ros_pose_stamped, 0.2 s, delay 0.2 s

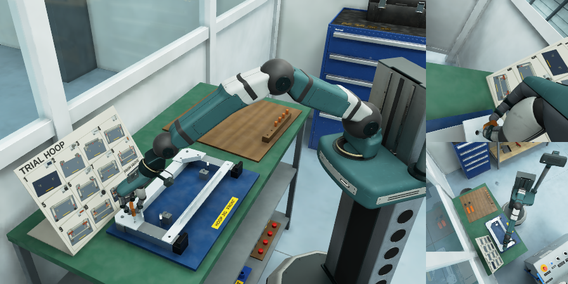R 779 -35 919, 1 0 -100, 100 -7 1, 1, tips 15 35 124, 16 57 125, 7 45 63. Base. Camera 817 875 1746, -25 -80 -55, -95 30 1
pose: {position: {x: 0.7786, y: -0.0346, z: 0.9192}, orientation: {x: 0.730, y: 0.684, z: 0.001, w: 0.003}}
gripper: {position: 0.0012}
thumb: {thumb_x: 0.0149, thumb_y: 0.0346, thumb_z: 0.1239}
index: {index_x: 0.0159, index_y: 0.0570, index_z: 0.1252}
middle: {middle_x: 0.0069, middle_y: 0.0446, middle_z: 0.0625}
base: {forward: 0.0000, left: 0.0000, turn_left: 0.000}

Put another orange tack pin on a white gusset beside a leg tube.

pose: {position: {x: 0.7791, y: -0.0345, z: 0.9100}, orientation: {x: 0.730, y: 0.684, z: 0.004, w: 0.009}}
gripper: {position: 0.0000}
thumb: {thumb_x: 0.0161, thumb_y: 0.0463, thumb_z: 0.1202}
index: {index_x: 0.0177, index_y: 0.0455, index_z: 0.1212}
middle: {middle_x: 0.0069, middle_y: 0.0446, middle_z: 0.0624}
